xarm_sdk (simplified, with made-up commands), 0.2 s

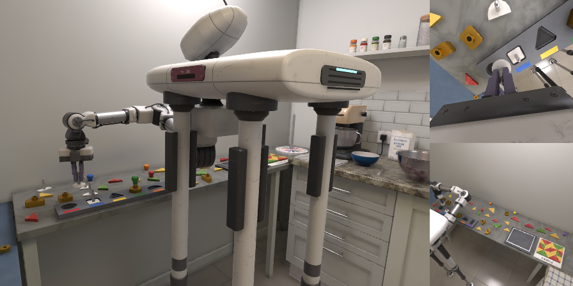R 576 333 982, 0 0 -100, -36 -93 0, 10. Base. Camera -514 539 1320, 76 -62 -19, -63 -78 2
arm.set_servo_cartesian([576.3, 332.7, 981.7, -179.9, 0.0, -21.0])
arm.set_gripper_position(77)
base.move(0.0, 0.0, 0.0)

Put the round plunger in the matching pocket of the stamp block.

arm.set_servo_cartesian([561.7, 370.6, 963.8, -179.8, 0.0, -20.5])
arm.set_gripper_position(0)
base.move(-0.2, -0.1, 0.0)
